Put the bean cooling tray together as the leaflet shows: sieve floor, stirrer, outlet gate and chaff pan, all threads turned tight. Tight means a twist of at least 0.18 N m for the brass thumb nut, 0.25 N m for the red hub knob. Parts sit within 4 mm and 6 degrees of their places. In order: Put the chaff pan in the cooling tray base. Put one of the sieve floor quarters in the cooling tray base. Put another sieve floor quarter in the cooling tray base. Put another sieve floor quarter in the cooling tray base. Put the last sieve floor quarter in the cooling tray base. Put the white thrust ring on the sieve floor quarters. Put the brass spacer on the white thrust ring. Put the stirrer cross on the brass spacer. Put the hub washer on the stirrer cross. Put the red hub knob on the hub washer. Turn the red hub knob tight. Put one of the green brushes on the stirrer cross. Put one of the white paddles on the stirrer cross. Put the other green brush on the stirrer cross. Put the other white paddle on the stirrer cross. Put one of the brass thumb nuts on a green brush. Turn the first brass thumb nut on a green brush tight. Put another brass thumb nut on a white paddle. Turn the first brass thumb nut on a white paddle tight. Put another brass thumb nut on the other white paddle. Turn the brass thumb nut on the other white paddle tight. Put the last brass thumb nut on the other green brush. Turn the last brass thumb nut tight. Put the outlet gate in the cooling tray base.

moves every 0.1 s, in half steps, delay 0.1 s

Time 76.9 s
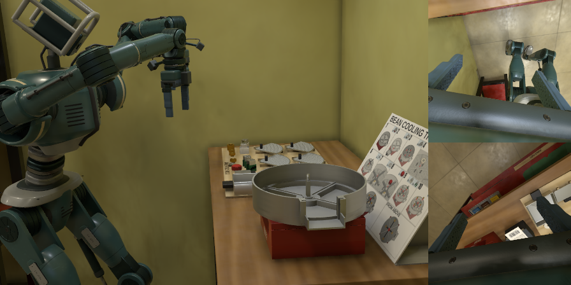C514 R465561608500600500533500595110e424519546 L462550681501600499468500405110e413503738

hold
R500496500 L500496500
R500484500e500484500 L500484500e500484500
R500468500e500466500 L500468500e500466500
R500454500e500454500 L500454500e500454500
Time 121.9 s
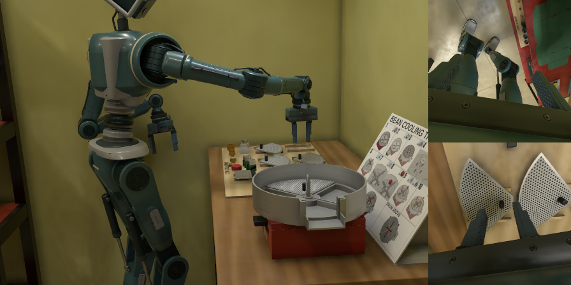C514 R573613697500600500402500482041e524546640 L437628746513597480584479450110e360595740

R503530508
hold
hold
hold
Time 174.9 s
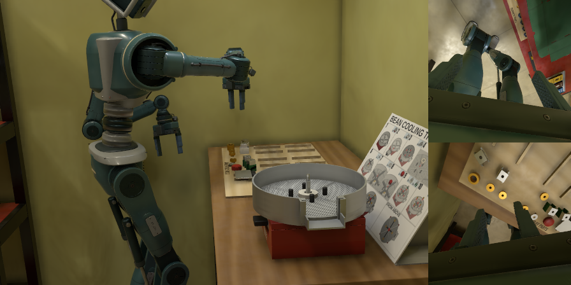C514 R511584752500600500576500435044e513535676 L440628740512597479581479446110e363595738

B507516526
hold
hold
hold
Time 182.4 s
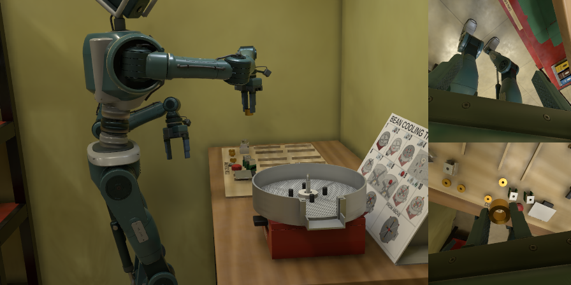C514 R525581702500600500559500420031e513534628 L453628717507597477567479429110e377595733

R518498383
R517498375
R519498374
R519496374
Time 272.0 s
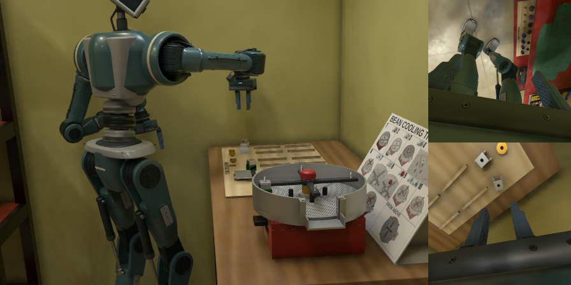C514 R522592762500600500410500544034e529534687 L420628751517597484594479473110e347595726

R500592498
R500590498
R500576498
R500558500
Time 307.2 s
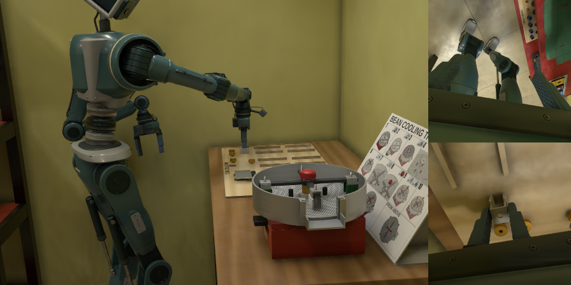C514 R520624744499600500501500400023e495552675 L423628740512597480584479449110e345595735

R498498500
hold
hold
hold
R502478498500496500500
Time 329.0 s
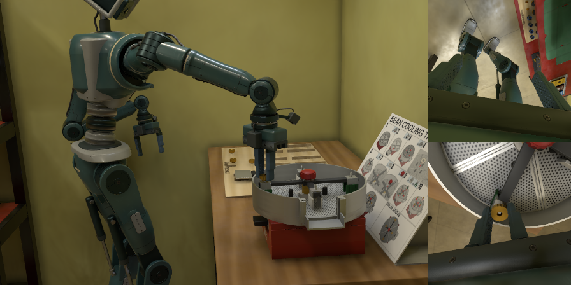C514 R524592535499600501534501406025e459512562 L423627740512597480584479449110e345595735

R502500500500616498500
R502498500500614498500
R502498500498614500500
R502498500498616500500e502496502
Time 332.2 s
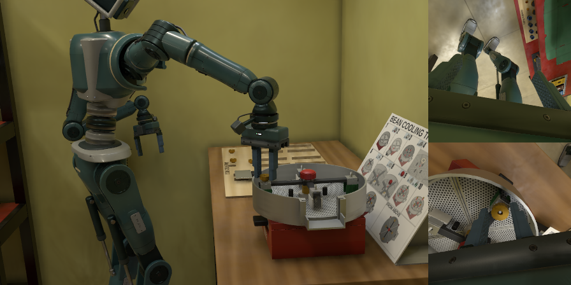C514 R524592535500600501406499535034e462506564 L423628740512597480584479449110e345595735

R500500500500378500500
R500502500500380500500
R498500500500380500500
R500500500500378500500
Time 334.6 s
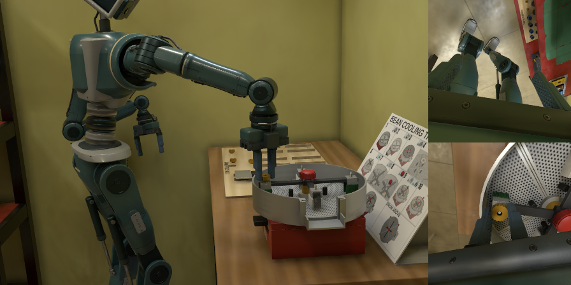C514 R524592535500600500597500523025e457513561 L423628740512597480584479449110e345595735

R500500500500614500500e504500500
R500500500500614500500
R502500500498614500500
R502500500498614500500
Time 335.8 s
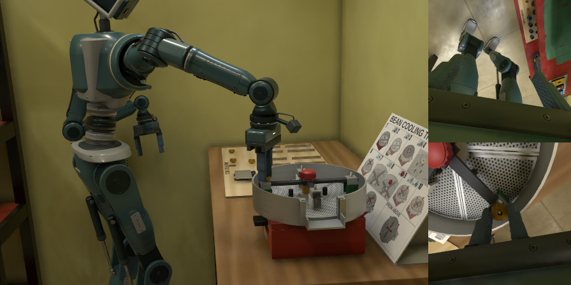C514 R524592536499600501429500429025e460509563 L423627740512597480584479449110e345595735

R502498500498614500500
R502498500498614500500
R502498500498614500500
R502498500498614500500
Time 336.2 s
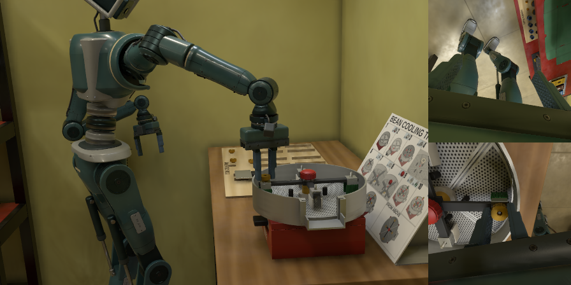C514 R524592536500600501400500494025e461507563 L423627740512597480584479449110e345595735

R502498500498614500500e502492504
R502498500498614500500
R502498500498614500500
R502498500500614500500
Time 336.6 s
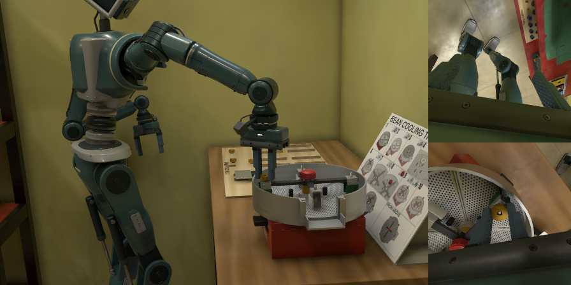C514 R524592536500600501428499569025e462505564 L423627740512597480584479449110e345595735

R502498500500598500500
R502498500500556500500
hold
hold
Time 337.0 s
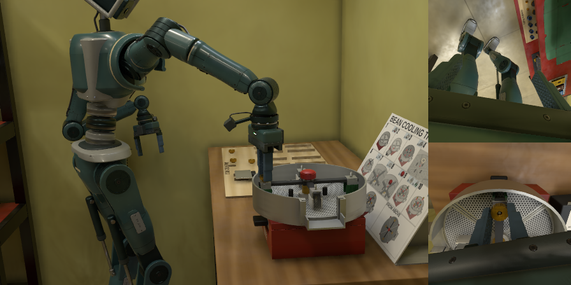C514 R524592535499600501476499597025e464504565 L423628740512597480584479449110e345595735

R502498500500500500510
R502498500500500500508
hold
R498500500500498500500
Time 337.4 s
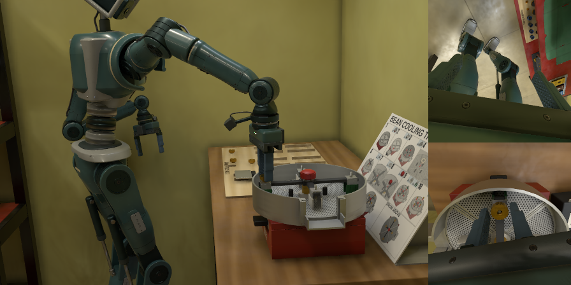C514 R524592535499600501476499597033e464504565 L423628740512597480584479449110e345595735

R498500500500496500500
R500500500500462500500e491508495
R500500500500418500500
R500500500502394500500
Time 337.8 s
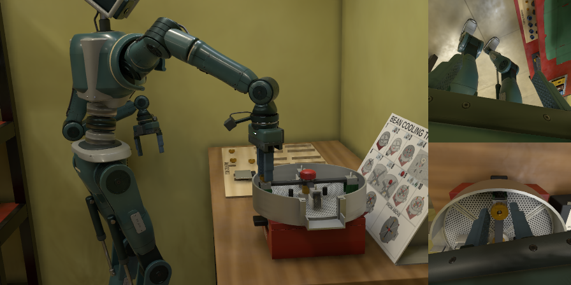C514 R524592536500600501459499591033e463505564 L423628740512597480584479449110e345595735

R498500500500388500500
R500500500500386500500
R500500500500384500500
R500502500502386500500e489512495
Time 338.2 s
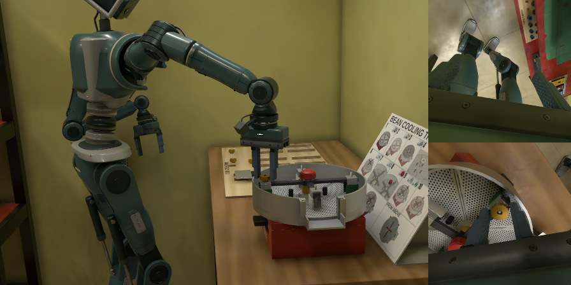C514 R524592536500600500405500532033e461506564 L423628740512597480584479449110e345595735

R500502500502386500500
R500500500500386500500
R500500500500386500500
R500500500500388500500
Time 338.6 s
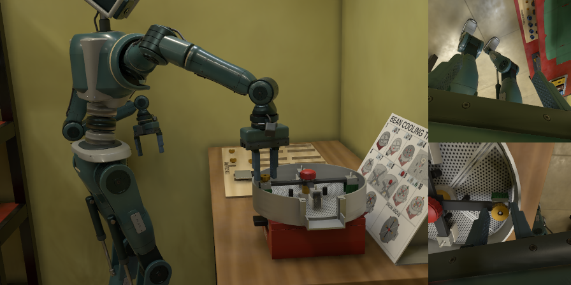C514 R524592536500600501418500443033e460508563 L423628740512597480584479449110e345595735

R500500500500386500500e493512495
R500500500500384500500
R500500500502386500500
R500500500502386500500
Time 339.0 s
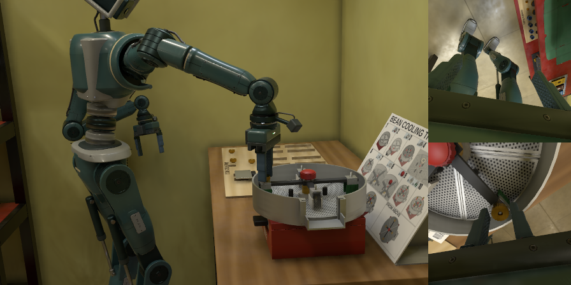C514 R524592536500600501487501401033e459510562 L423628740512597480584479449110e345595735

R500500500500386500500
R500502500500386500500e494512497
R498500500500386500500
R500500500500386500500
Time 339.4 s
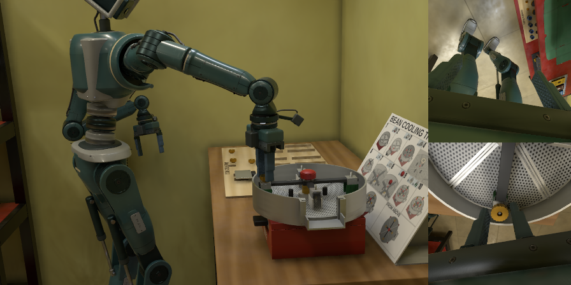C514 R524592536500600501555501417033e458512561 L423628740512597480584479449110e345595735

R500500500500386500500
R500500500502386502500
R500500500502386502500
R500500500502386500500e496512496
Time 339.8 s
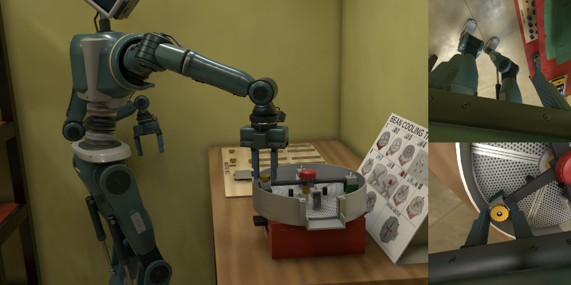C514 R524592536499600501599501485033e458513561 L423628740512597480584479449110e345595735

R500502500500390500481
R500500500500424500500
R500500500500466500500
hold
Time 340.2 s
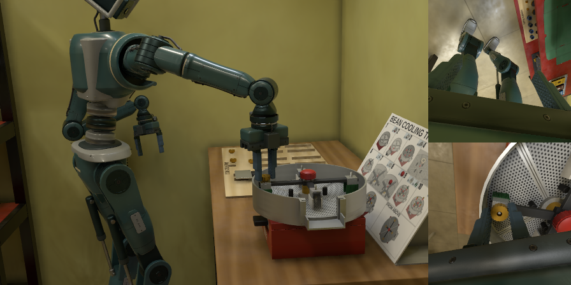C514 R524592536499600500588500548025e457514561 L423628740512597480584479449110e345595735

R500500500500504500500
R500500500500538500500
R500500500500582500500
R500500500500608500500e502500500
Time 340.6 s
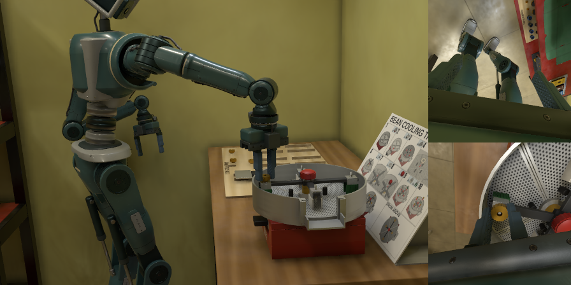C514 R524592536499600501598500522025e457514561 L423628740512597480584479449110e345595735

R500500500498612500500
R500500500498614500500
R500500500498614500500
R500500500498614500500
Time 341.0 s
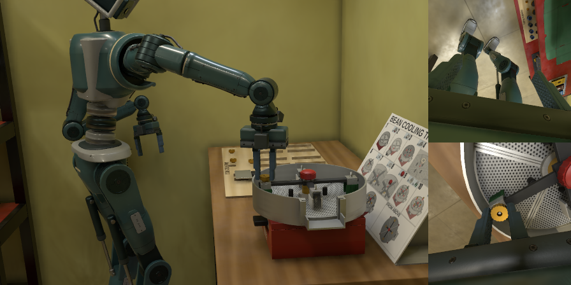C514 R524592536499600501588501452025e458513561 L423628740512597480584479449110e345595735

R500500500498614500500
R500498500498614500500e502494502
R500498500498614500500
R500498500498614500500
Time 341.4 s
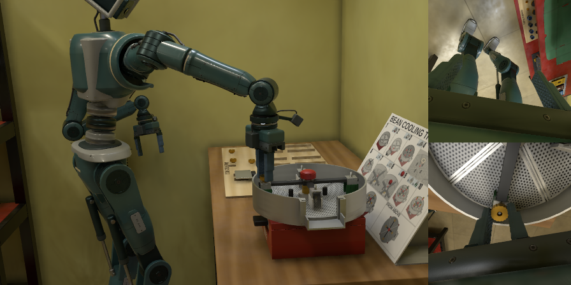C514 R524592536499600501514501401025e459511562 L423628740512597480584479449110e345595735

R500498500498614500500
R500498500498614500500e502494502
R500498500498614500500
R500498500498614500500
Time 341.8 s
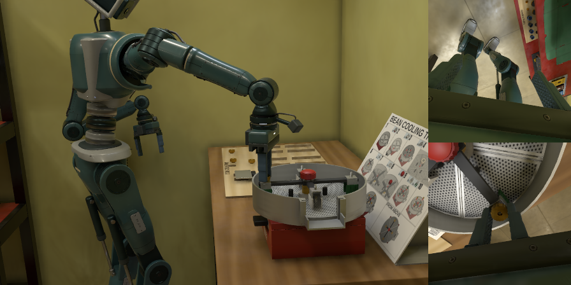C514 R524592536500600501445501417025e460509562 L423628740512597480584479449110e345595735

R502498500498616500500
R502498500498614500500e504492504
R502498500498614500500
R502498500498614500500
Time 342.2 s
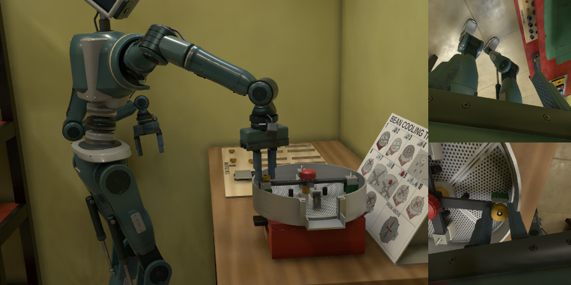C514 R524593536500600501400500495025e461507563 L423628740512597480584479449110e345595735

R502498500498614500500e506494503
R502498500498614500500
R502498500500614500500
R502498500500616500500
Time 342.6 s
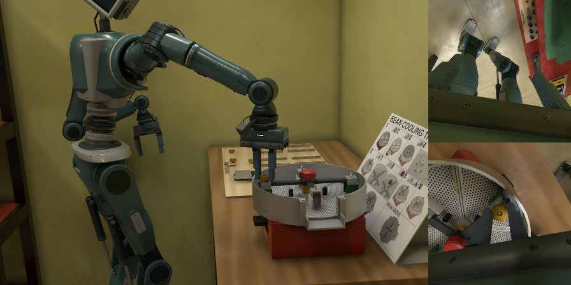C514 R524593536500600500422499562025e462506564 L423627740512597480584479449110e345595735

R502498500500612500500e506494503
R502498500500576500500
R502498500500534500500
hold
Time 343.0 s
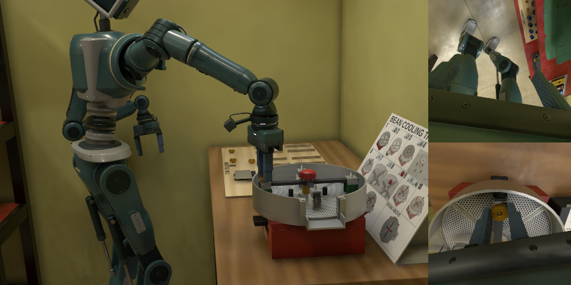C514 R524593536499600501477499597025e463505565 L423627740512597480584479449110e345595735

hold
R502498500500498500510
R502498500500498500508
hold
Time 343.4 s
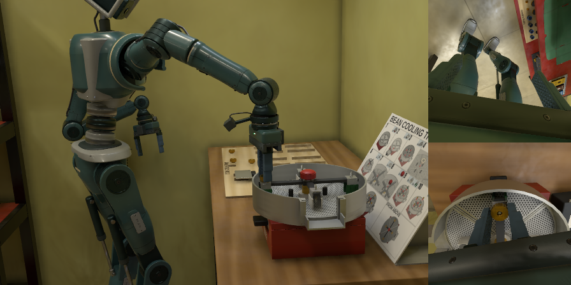C514 R524592536499600501477499597033e463505565 L423628740512597480584479449110e345595735

R500500500500500500500
R500500500500498500500
R500500500500462500500
R498500500500418500500
R498502500500392500500
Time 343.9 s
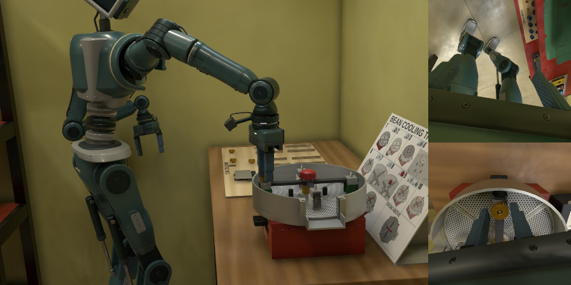C514 R524592536499600500451499587033e463505565 L423628740512597480584479449110e345595735

R500500500502386500500
R500500500502386500500e491514493
R500500498500386500500
R500500500500386500500
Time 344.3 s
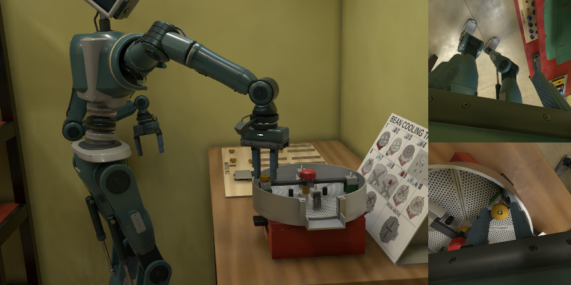C514 R524592535500600501405499533033e461507563 L423628740512597480584479449110e345595735

R500500500500386500500
R500502500500384500500
R500500500502386500500e493512495
R500500500502386500500
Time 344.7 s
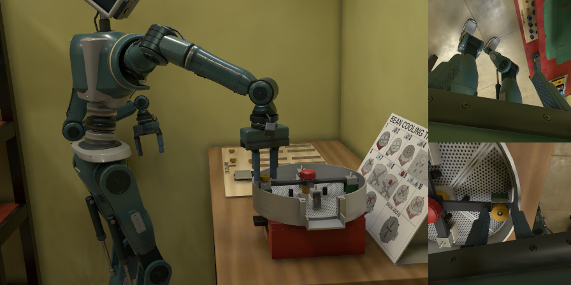C514 R524593535500600500413500452033e460509563 L423628740512597480584479449110e345595735

R500500500500386500500
R500502500500384500500
R500500500500386500500
R500500500502386500500e494512497
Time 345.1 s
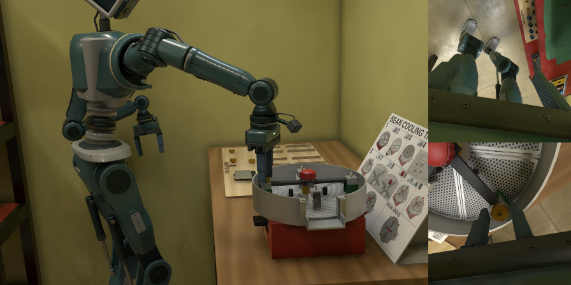C514 R524593535500600501477500403033e459510562 L423628740512597480584479449110e345595735

R500500500502386500500
R500500500500386500500
R500500500500386500500
R500500500500386500500
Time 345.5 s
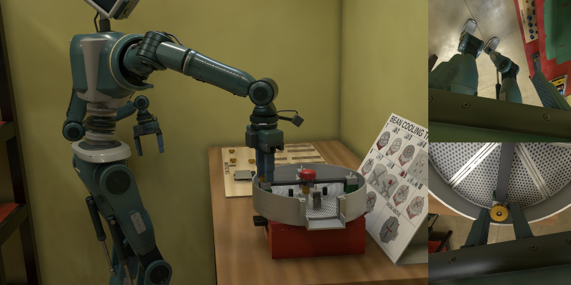C514 R524592536500600500556500417033e458512562 L423628740512597480584479449110e345595735

R500500500502386500500e496512496
R500500500502384500500
R500500500500386500500
R500500500500386500500
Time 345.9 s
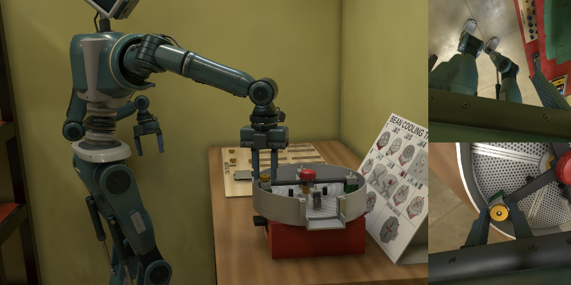C514 R524592535500600501599500486033e457513561 L423627740512597480584479449110e345595735

R500500500500388500481
R500500500500422500500
R500500500500466500500
R500500500
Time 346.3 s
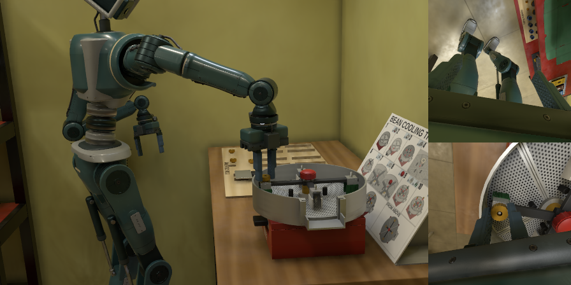C514 R524592535500600500587500549025e457514561 L423628740512597480584479449110e345595735

R500500500500504500500e500506498
R500500500500542500500e500506498
R500500500500588500500
R500500500500614500500
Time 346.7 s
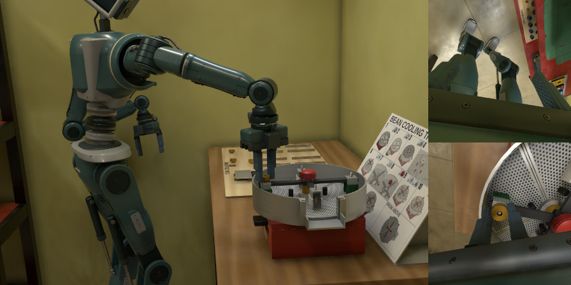C514 R524592535500600501598500521025e457514561 L423627740512597480584479449110e345595735

R500500500500622500500
R500500500498622500500
R500500500498624500500e504494502
R500500500500624500500
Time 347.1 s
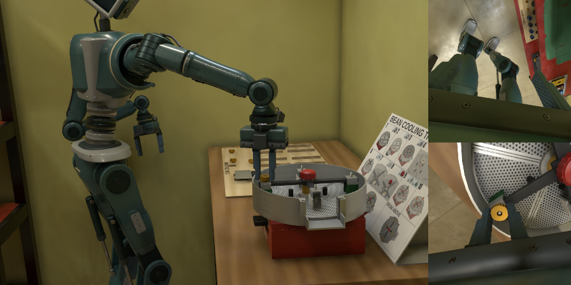C514 R524593535500600500585500447025e458512561 L423628740512597480584479449110e345595735

R502500500500622500500
R502500500498622500500e504496502
R502500500498622500500
R502500500498622500500
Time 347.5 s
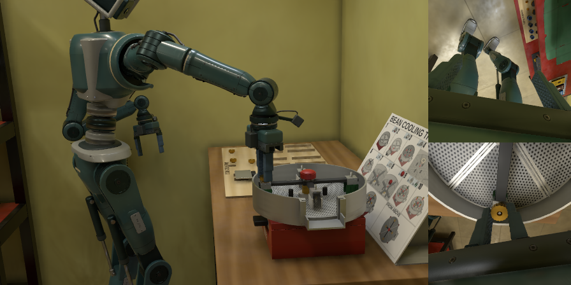C514 R524593536499600501512501401025e459511562 L423627740512597480584479449110e345595735

R502500500498624500500
R502500500498624500500
R502500500498622500500e502492504
R502500500498622500500
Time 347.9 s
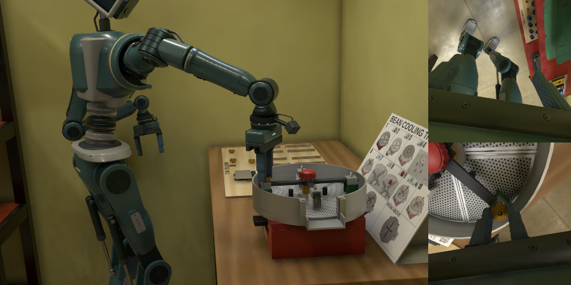C514 R524593536499600501430500428025e460509563 L423628740512597480584479449110e345595735

R502500500498622500500
R502500500498622500500e502492504
R502498500498618500500
R502498500498590500500
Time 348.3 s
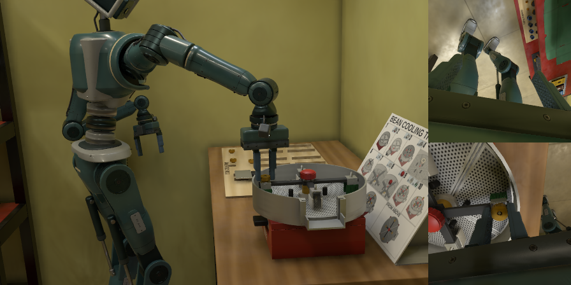C514 R524593536500600501400500508025e461507563 L423628740512597480584479449110e345595735

R502498500498554500500
R502498500498530500500
R502498500500522500500
R502498500500522500500
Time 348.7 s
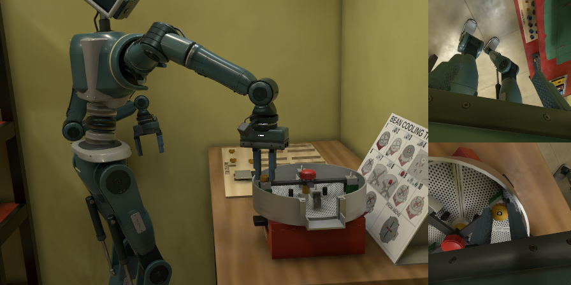C514 R524593536499600501411499546025e462506564 L423627740512597480584479449110e345595735

R502498500500522500500
R502498500500522500500
R502498500500522500500
R502498500500518500500
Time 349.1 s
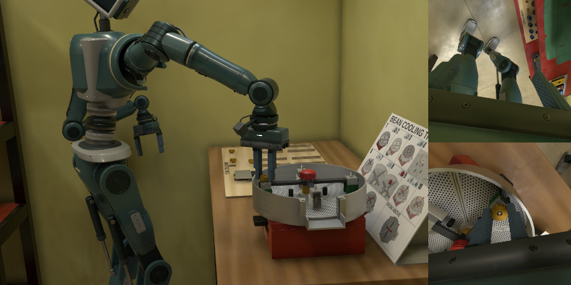C514 R524593536499600501419499558025e462506564 L423627740512597480584479449110e345595735

R502498500500512500500
R502498500500508500500
R502498498500508498500
R502498498500508498500
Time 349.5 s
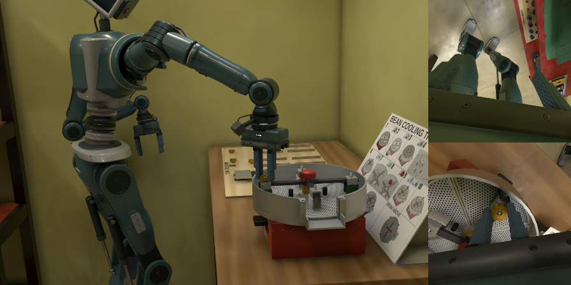C514 R524593536499600501424499565024e462506564 L423627740512597480584479449110e345595735

R502498498500508500500
R502498498500508500500
R502498498500508500500
R502498498498508500500
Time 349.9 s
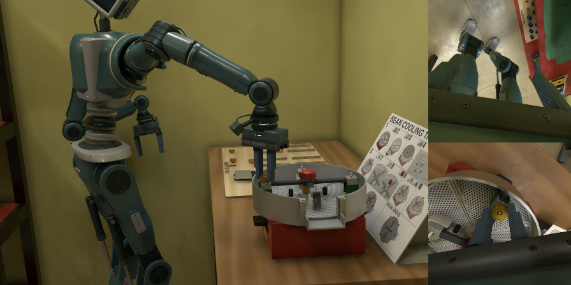C514 R524593536499600501427499569024e463506564 L423628740512597480584479449110e345595735

R502498498498508500500
R500500500500498500500
hold
hold
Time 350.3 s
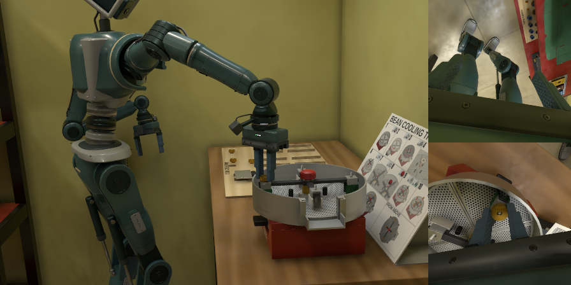C514 R524593536499600501429499570025e463506564 L423628740512597480584479449110e345595735

hold
hold
R500500500500498500510
hold
hold
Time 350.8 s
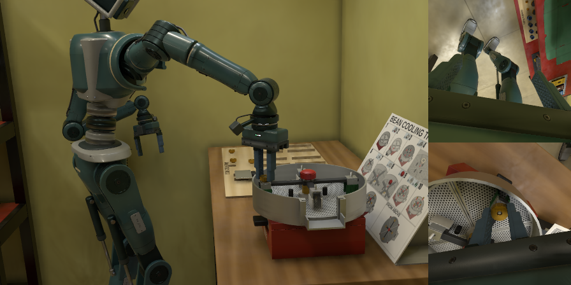C514 R524593536499600501429499570030e463506564 L423628740512597480584479449110e345595735

hold
hold
hold
R500478500500498498500
R501456508500494498500
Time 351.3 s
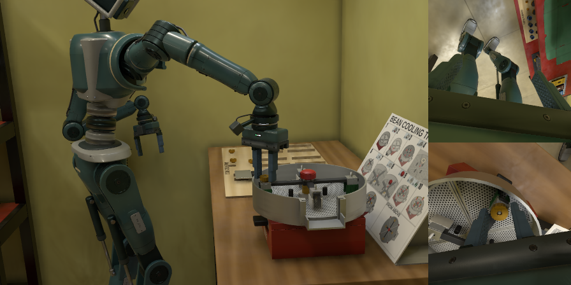C514 R524591536500600501428499569034e462505564 L423628740512597480584479449110e345595735

R497448543498476498500
R493458585500460500500
R491478614500454500500
R492500624500456500500e480474504
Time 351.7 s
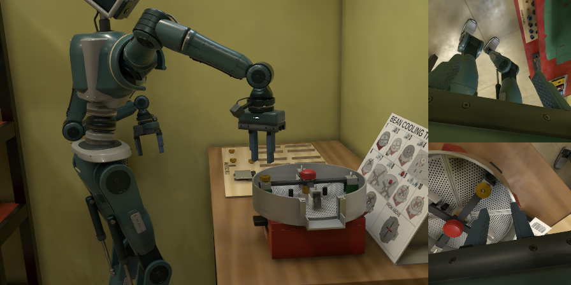C514 R522583554501600500412501547034e456496565 L423628740512597480584479449110e345595735

R492514628500460502500e492488503
R492516628502460502500e502492504
R490516628502460500500e508498503
R490516628502460500500e518508502
